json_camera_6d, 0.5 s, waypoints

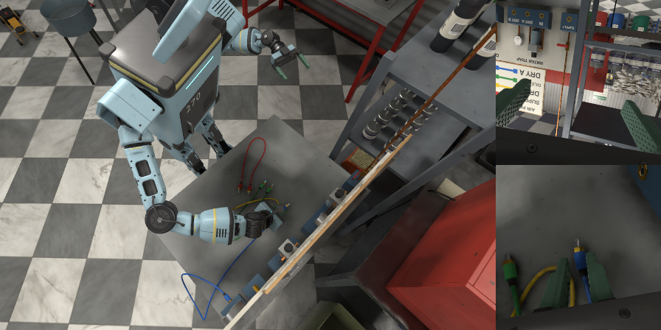R 141 183 1080, 59 -14 80, 63 69 -35, 21. L 214 -412 1150, 53 81 -25, 85 -51 13, 110. Base. Camera 1096, -3 -44 -90
{"right": {"position": [0.141, 0.183, 1.080], "rotation": [0.500, -0.711, -0.495, 0.635, 0.689, -0.350], "gripper": 0.021}, "left": {"position": [0.214, -0.412, 1.150], "rotation": [0.017, 0.282, 0.959, 0.850, -0.510, 0.135], "gripper": 0.110}, "base": [0.000, 0.000, 0.000]}

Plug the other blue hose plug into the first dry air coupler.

{"right": {"position": [0.153, 0.185, 1.102], "rotation": [0.472, -0.708, -0.525, 0.642, 0.685, -0.346], "gripper": 0.021}, "left": {"position": [0.214, -0.412, 1.150], "rotation": [0.018, 0.282, 0.959, 0.850, -0.510, 0.134], "gripper": 0.110}, "base": [0.000, 0.000, 0.000]}
